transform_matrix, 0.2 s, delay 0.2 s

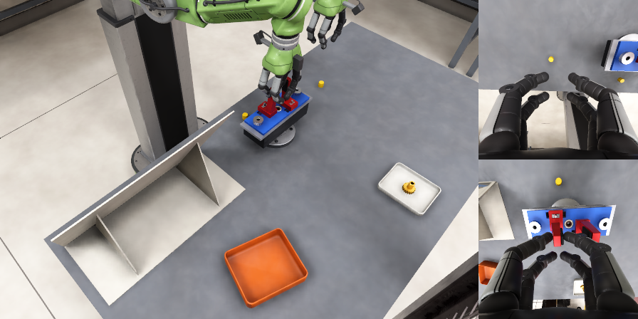R 530 -39 185, 0 0 -100, 2 100 0, 15, tips 18 -15 147, 18 16 147, -18 10 147, -18 -10 147. L 473 224 190, 0 0 -100, 1 -100 0, 29, tips 18 23 147, 18 -23 147, -18 -23 146, -18 23 147. Base. Camera 948 -607 828, -42 43 -80, 71 70 1
right matrix: -1.000 0.018 0.003 0.530 0.018 1.000 0.001 -0.039 -0.003 0.001 -1.000 0.185; gripper: 0.015; thumb: 0.018 -0.015 0.147; index: 0.018 0.016 0.147; middle: -0.018 0.010 0.147; ring: -0.018 -0.010 0.147
left matrix: 1.000 0.005 -0.002 0.473 0.005 -1.000 0.001 0.224 -0.002 -0.001 -1.000 0.190; gripper: 0.029; thumb: 0.018 0.023 0.147; index: 0.018 -0.023 0.147; middle: -0.018 -0.023 0.146; ring: -0.018 0.023 0.147
base: 0.000 0.000 0.000

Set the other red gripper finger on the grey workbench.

right matrix: -1.000 0.018 0.003 0.530 0.018 1.000 0.001 -0.038 -0.003 0.001 -1.000 0.185; gripper: 0.000; thumb: 0.018 0.004 0.137; index: 0.018 -0.014 0.131; middle: -0.018 -0.018 0.130; ring: -0.018 0.019 0.130
left thumb: 0.018 0.022 0.147
